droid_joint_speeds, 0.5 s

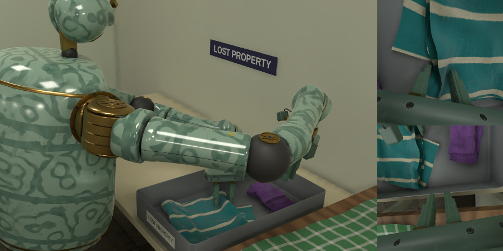R joints 92 51 -77 83 132 -115 -25, 548 -309 175, -7 17 -98, 99 10 -6, 16. L joints 73 -13 -78 54 98 -101 -17, 481 -129 19, -10 -12 -99, -93 37 5, 33. Torso joints 264. Base. Camera -215 -983 704, 51 77 -37, 84 -55 1

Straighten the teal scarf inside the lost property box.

[0.00, 0.00, 0.00, 0.00, 0.00, 0.00, 0.00, 0.85, 0.00, 0.01, 0.00, 0.02, 0.01, 0.00, 0.00, 0.93, 0.000, 0.000, 0.000, 0.000]
